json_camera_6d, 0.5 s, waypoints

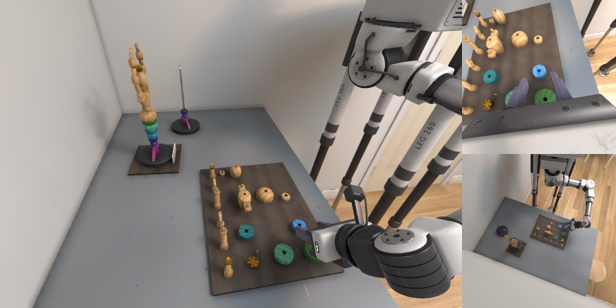R 183 171 502, -21 14 97, 96 -13 23, 46. Base. Camera 495, 3 -80 -60
{"arm": {"position": [0.183, 0.171, 0.502], "rotation": [-0.158, -0.981, 0.109, 0.965, -0.130, 0.229], "gripper": 0.046}, "base": [0.000, 0.000, 0.000]}

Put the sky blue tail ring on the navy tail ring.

{"arm": {"position": [0.170, 0.177, 0.551], "rotation": [-0.158, -0.981, 0.110, 0.965, -0.130, 0.229], "gripper": 0.046}, "base": [0.000, 0.000, 0.000]}
